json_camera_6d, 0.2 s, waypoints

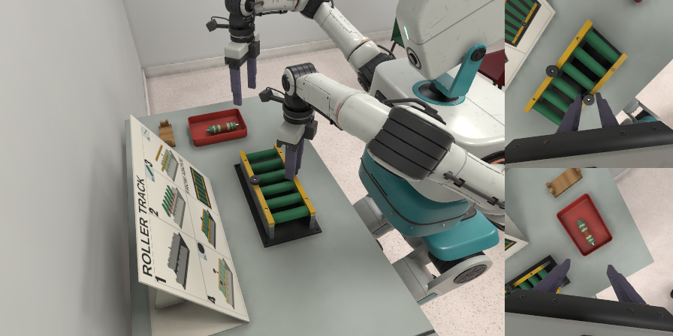R -22 -229 1007, 3 72 70, 41 -64 64, 90. L 106 3 865, 3 72 70, 43 -64 64, 34. Base. Camera 1495, -3 -72 -70
{"right": {"position": [-0.022, -0.229, 1.007], "rotation": [-0.910, -0.271, 0.315, 0.415, -0.644, 0.643], "gripper": 0.090}, "left": {"position": [0.106, 0.003, 0.865], "rotation": [-0.901, -0.284, 0.327, 0.433, -0.636, 0.639], "gripper": 0.034}, "base": [0.000, 0.000, 0.000]}

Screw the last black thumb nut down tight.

{"right": {"position": [-0.022, -0.229, 1.007], "rotation": [-0.908, -0.277, 0.314, 0.418, -0.644, 0.641], "gripper": 0.090}, "left": {"position": [0.106, 0.003, 0.865], "rotation": [-0.999, 0.042, -0.004, -0.032, -0.696, 0.718], "gripper": 0.034}, "base": [-0.001, 0.000, 0.000]}
